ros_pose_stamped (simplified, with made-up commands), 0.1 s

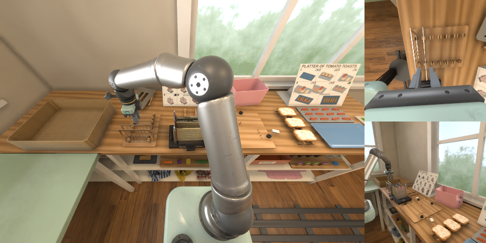R 426 383 1001, -1 -1 -100, 100 1 -1, 20. Base. Camera 9 150 1480, 64 0 -77, 0 -100 0
pose: {position: {x: 0.4261, y: 0.3829, z: 1.0014}, orientation: {x: 0.703, y: 0.712, z: -0.005, w: 0.001}}
gripper: {position: 0.0198}
base: {forward: 0.0000, left: 0.0000, turn_left: 0.000}

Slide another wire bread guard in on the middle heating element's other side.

pose: {position: {x: 0.4253, y: 0.4000, z: 1.0006}, orientation: {x: 0.705, y: 0.709, z: -0.001, w: -0.002}}
base: {forward: 0.0000, left: -0.0002, turn_left: 0.000}
